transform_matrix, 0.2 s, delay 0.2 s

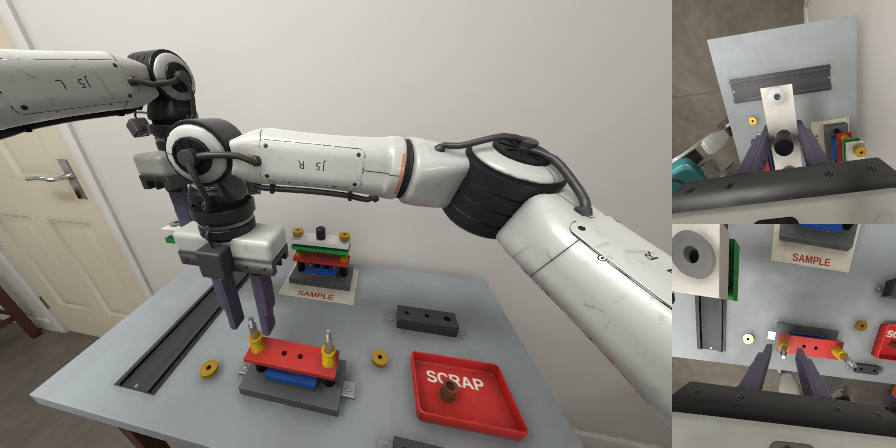R 429 55 137, 0 0 -100, -41 -91 0, 44. L 572 135 214, 0 0 -100, 92 -40 0, 44. Base. Camera 160 -20 433, 87 -20 -45, -22 -98 0
right matrix: 0.912 -0.409 -0.003 0.429 -0.409 -0.912 -0.002 0.055 -0.002 0.003 -1.000 0.137; gripper: 0.044
left matrix: 0.399 0.917 -0.002 0.572 0.917 -0.399 -0.001 0.135 -0.001 -0.001 -1.000 0.214; gripper: 0.044
base: 0.000 0.000 0.000

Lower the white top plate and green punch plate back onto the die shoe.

right matrix: 0.973 -0.233 -0.003 0.423 -0.233 -0.973 -0.003 0.018 -0.002 0.004 -1.000 0.191
left matrix: 0.398 0.917 -0.001 0.556 0.917 -0.398 0.000 0.123 0.000 -0.001 -1.000 0.220; gripper: 0.034
